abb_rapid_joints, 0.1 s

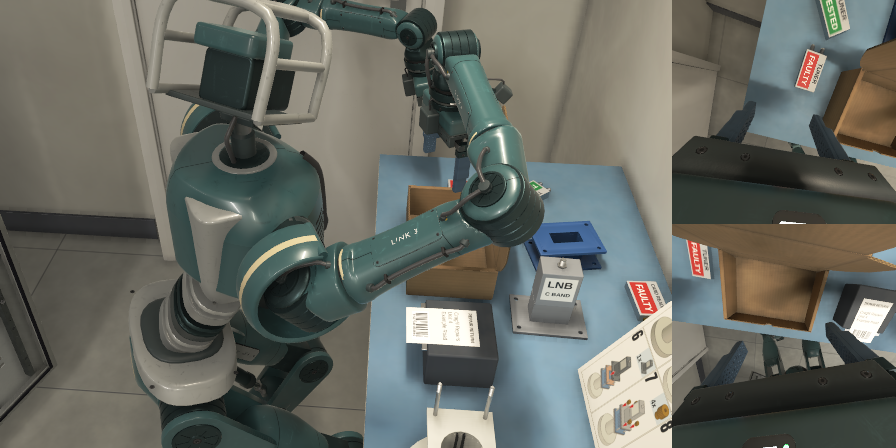R joints 128 24 -89 99 -54 100 -99, 358 -54 234, 2 0 -100, -4 -100 0, 110. L joints 124 48 -105 105 106 -83 33, 472 198 149, 22 -9 -97, -36 -93 0, 76. Torso joints 243. Base. Camera -164 -920 935, 27 72 -64, 94 -35 1
T_ROB_R: MoveAbsJ [128.4,24.1,-89.4,98.9,-53.9,99.8,-99.3], vmax, fine, tool0;
T_ROB_R: g_MoveTo 110.0;
T_ROB_L: MoveAbsJ [123.9,48.4,-105.1,104.5,106.4,-83.3,33.5], vmax, fine, tool0;
T_ROB_L: g_MoveTo 75.9;
Set_torso [243.0];
Set_base [0.0,0.0,0.0];

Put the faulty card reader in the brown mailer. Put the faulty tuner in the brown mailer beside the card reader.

T_ROB_R: MoveAbsJ [130.3,33.9,-90.7,102.5,-54.4,103.1,-102.4], vmax, fine, tool0;
T_ROB_L: MoveAbsJ [119.4,43.3,-106.1,104.1,102.1,-76.1,35.8], vmax, fine, tool0;
T_ROB_L: g_MoveTo 72.0;
Set_base [-0.3,-0.2,0.0];
